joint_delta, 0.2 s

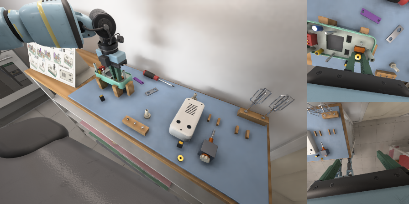R joints 153 62 -91 103 -64 115 -133, 417 -350 297, -1 0 -100, 0 -100 0, 110. L joints 144 58 -117 97 -77 85 28, 516 367 106, 0 0 -100, -12 -99 0, 17. Torso joints 405. Base. Head 25 48. Camera 186 33 428, 61 28 -74, 42 -91 0

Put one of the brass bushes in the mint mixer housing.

L496501499501497495501496 B500500500 E499500
